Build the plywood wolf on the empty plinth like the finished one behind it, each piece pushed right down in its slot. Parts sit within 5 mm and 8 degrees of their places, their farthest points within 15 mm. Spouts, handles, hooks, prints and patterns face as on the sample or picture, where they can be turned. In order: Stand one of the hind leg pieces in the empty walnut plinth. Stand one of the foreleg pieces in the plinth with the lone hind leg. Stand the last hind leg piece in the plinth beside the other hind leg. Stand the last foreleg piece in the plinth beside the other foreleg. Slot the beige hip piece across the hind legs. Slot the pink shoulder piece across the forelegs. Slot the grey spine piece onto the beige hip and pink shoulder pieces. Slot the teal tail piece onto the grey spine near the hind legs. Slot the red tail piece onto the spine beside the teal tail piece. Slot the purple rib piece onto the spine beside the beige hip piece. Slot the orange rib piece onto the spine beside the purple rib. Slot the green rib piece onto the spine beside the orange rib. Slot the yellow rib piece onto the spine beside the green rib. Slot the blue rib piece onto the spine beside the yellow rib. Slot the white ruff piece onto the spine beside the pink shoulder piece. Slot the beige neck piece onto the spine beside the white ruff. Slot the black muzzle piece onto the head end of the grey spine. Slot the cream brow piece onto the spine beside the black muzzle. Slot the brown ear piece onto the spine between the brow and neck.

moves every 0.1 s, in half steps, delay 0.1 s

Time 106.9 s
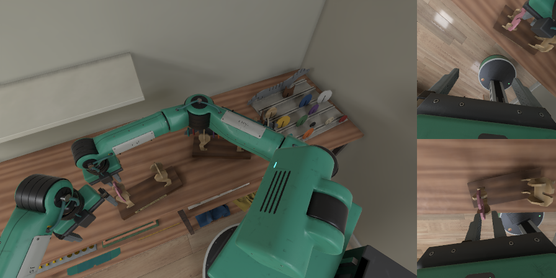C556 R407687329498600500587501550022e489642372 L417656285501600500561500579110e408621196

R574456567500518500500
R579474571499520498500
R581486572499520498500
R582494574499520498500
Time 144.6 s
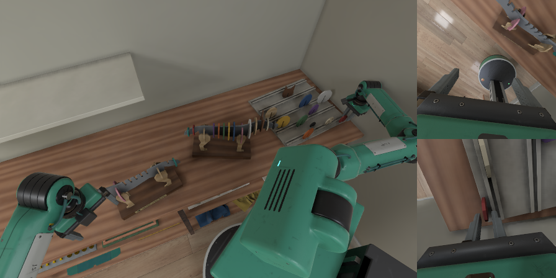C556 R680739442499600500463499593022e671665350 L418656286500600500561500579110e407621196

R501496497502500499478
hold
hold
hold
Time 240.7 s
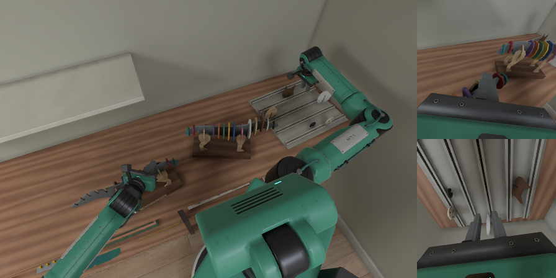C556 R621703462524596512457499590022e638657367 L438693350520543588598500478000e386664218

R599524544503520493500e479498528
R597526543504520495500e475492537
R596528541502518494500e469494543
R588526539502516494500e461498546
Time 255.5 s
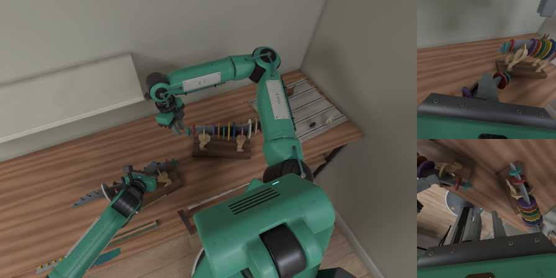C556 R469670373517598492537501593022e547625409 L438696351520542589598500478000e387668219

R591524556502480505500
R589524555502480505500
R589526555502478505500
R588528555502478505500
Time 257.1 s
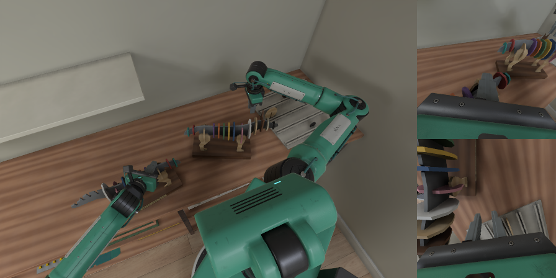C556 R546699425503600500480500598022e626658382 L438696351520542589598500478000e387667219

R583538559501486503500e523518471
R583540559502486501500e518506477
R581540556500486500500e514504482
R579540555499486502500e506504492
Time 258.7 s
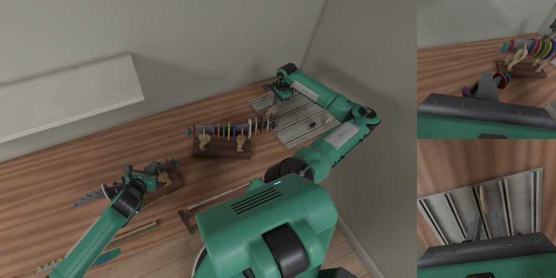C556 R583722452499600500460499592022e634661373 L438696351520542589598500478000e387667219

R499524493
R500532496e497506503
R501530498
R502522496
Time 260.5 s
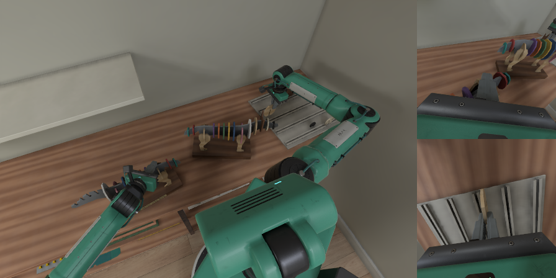C556 R578722449500600500458500591005e633661374 L438696351520542589598500478000e387667219

R411444469500490500500e476490531
R407450467500490500500e469488537
R405456468499490502500
R403458467499488502500
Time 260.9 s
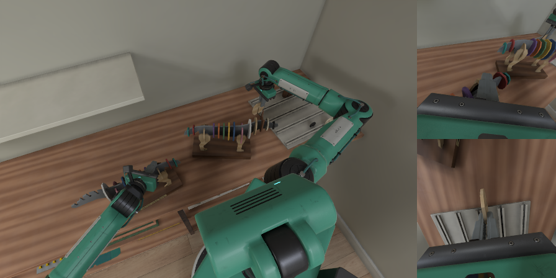C556 R558711443501600500451500587005e629659379 L438696351520542589598500478000e387667219

R404460466500488500500
R404462466500488500500
R402462465499488502500
R405462464499488502500
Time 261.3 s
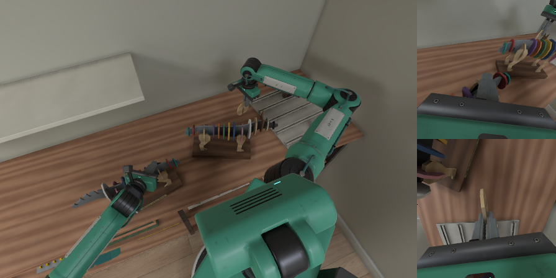C556 R537702436500600500443500582005e619655389 L438696351520542589598500478000e387667219

R405464462499486502500
R406462460499484502500
R407462458499482502500
R408460455499480502500
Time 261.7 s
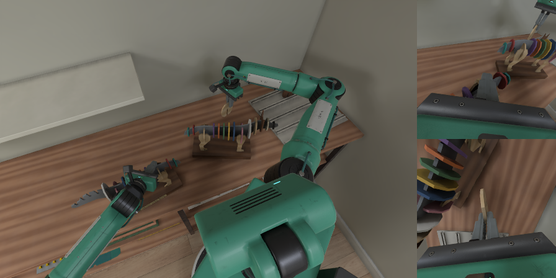C556 R516695428500600500434500576005e606649398 L438696351520542589598500478000e387667219

R409460453497478503500e425466533
R411460449497476503500e427462530
R412460445497472503500e424464526
R417462441496470505500e423468522
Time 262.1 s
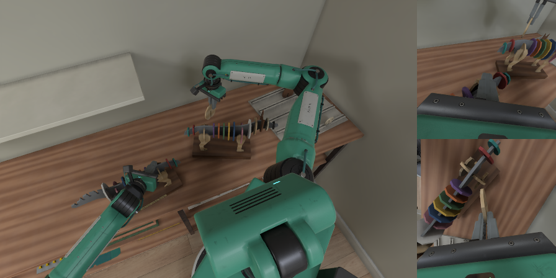C556 R496686418498600498422500563005e591642406 L438696351520542589598500478000e387667219

R418460437494466504500e425468518
R419460435494466504500
R420462433494468504500
R420466433497472503500
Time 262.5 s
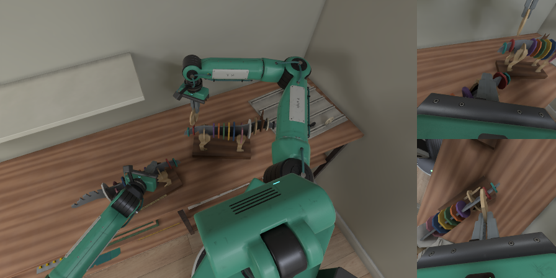C556 R477678404497600493409500542005e574635410 L438696351520542589598500478000e387668219

R418468432497472501500e410466503
R418470432499476502500
R418470432499478502500
R419474435500480500500
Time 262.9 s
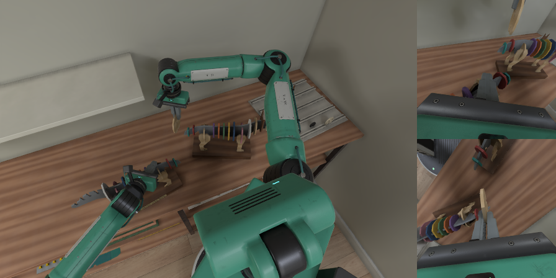C556 R459672390498600491403500523005e554628410 L438696351520542589598500478000e387668219

R416476436502480501500
R414476435502482501500e400472475
R416474436502484501500e401468467
R416476436504486502500
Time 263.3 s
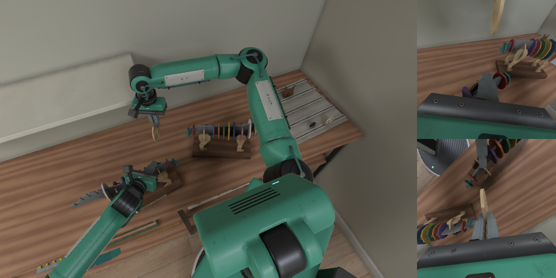C556 R441667376500600491400500508005e533623407 L438696351520542589598500478000e387668219

R414478435504486502500
R416478436504486502500
R417480434504484502500
R415482434506484502500
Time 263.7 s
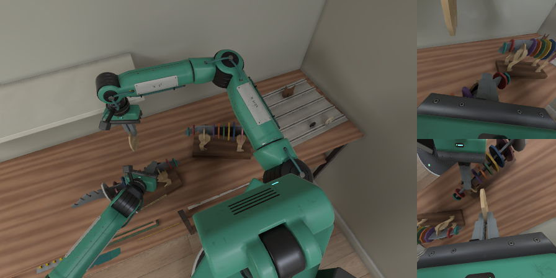C556 R422662362500600494400500497005e512618398 L438696351520542589598500478000e387668219

R418482432506484502500
R421484430504482502500e413490428
R424488429504478502500e417494424
R426494423506474502500e421500419
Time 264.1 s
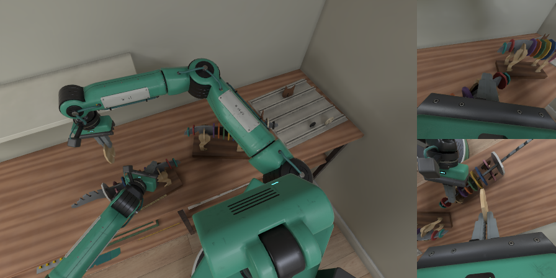C556 R404659347501600497401500484005e493616384 L438696351520542589598500478000e387668219

R432502419504470502500e427504417
R451512421503468503500e443512435
R469522426501466503500e457518449
R482532436501468503500
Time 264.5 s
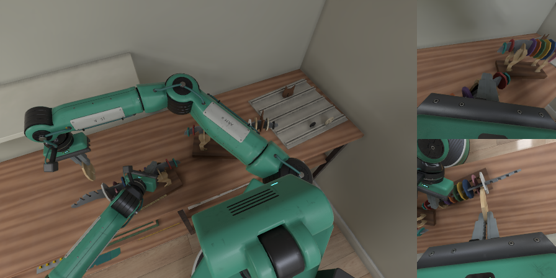C556 R391661330500600500408500462005e478616367 L438696351520542589598500478000e387668219

R487536449502474501500
R495536472500486500500
R499532491
R504518502
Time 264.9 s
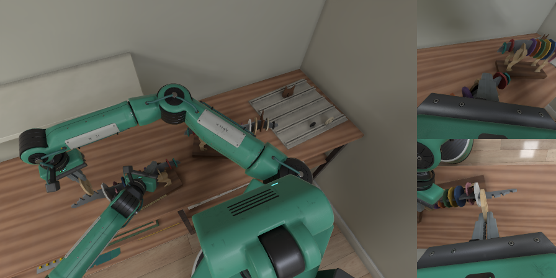C556 R388669321500600500415500448005e472620361 L438696351520542589598500478000e387668219

hold
hold
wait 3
R506500502
R507500503
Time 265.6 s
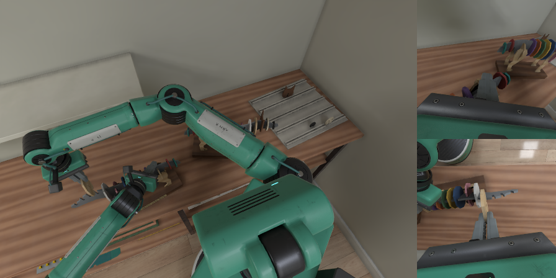C556 R388670321500600500415500448005e472621361 L438696351520542589598500478000e387668219

hold
hold
R503500499498500499500
R505502498494500498500
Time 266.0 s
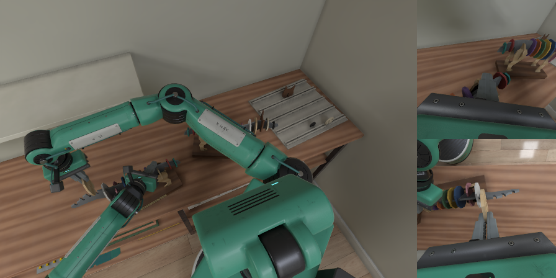C556 R388670322500600500415500448005e472621362 L438696351520542589598500478000e387668219

R504502500
R504504500
R504510500
R504516500
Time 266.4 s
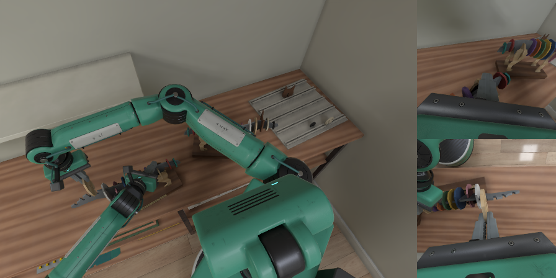C556 R388671321501600497415499448005e472622363 L438696351520542589598500478000e387668219

R502526501
R502536501
R504544502
R504550502
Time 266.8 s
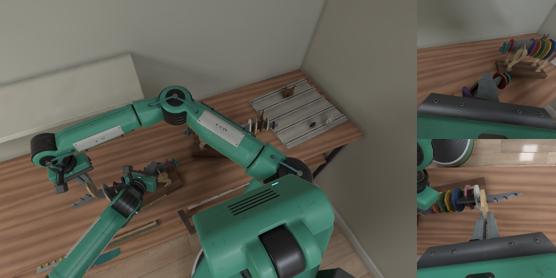C556 R388676321501600497415499448005e472625364 L438696351520542589598500478000e387668219

R504550502
R504548500
R502546501
R504542502
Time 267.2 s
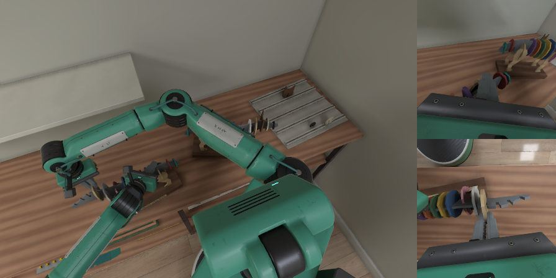C556 R388686321500600497414499448005e472630365 L438696351520542589598500478000e387668219

R504528502
hold
hold
R503510503 L498504504
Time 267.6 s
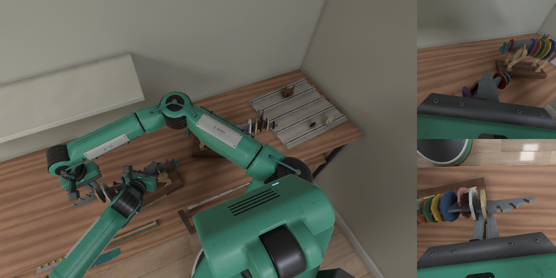C556 R388691322501600497414499448005e471632365 L438696351520542589598500478000e387668219

R502510505 L497506507
hold
hold
R503504503 L501506503
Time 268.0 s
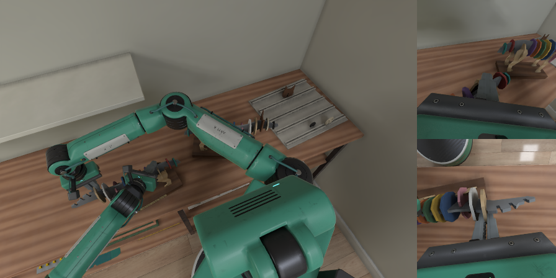C556 R388691322501600497415499448005e471633366 L438696351520541589598500478000e387667220

R501500503502500501510
R501500503502500501508 L502506501
hold
hold
R504492500
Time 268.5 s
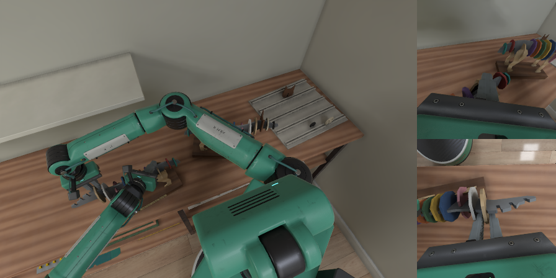C556 R388691322501600497415499448013e471633365 L438696351520541589598500478000e387668220

R504476500
R502460501
R502454501
R507458505
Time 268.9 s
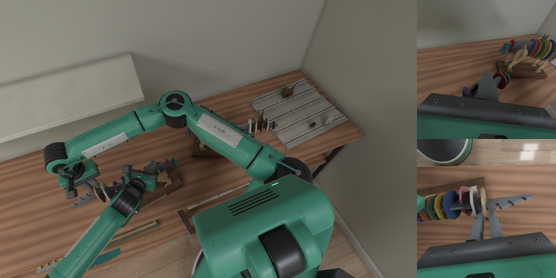C556 R388687322500600497415499448013e472630365 L438696351520541589598500478000e387668220

R519466517499504502500
R535476530499508502500
R556480548502514501500
R573480564504518502510e561478567
